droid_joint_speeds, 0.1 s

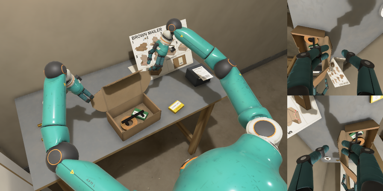R joints 106 54 -46 55 -88 93 38, 680 -209 231, 19 37 -91, -97 22 -11, 32, tips 0 -25 146, 12 25 146, -12 24 147. L joints 107 50 -47 56 -89 92 42, 681 163 231, 18 -38 -91, 97 22 11, 33, tips 0 26 145, 12 -24 146, -12 -24 146. Torso joints 406. Base. Camera 4 329 930, 55 -40 -74, -58 -81 1

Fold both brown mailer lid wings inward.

[-0.21, 0.00, -0.01, 0.31, -0.03, -0.19, 0.19, 0.82, 0.000, 0.000, 0.000, 0.000, 0.000, 0.000, 0.000, -0.017, 0.000, -0.22, 0.00, -0.02, 0.28, -0.04, -0.19, 0.15, 0.80, 0.000, 0.000, 0.000, 0.000, 0.000, 0.000, 0.000, 0.000, 0.000, 0.000, 0.000, 0.000, 0.00]
